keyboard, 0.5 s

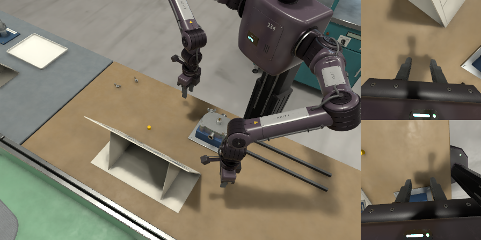R 86 955 915, 0 100 0, 59 0 81, 40. L 216 996 510, 0 100 1, 4 -1 100, 40. Base. Camera 1088, 4 78 62, 100 -5 0

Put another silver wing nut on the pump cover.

R> a107 f19 w81 e1 L> w1
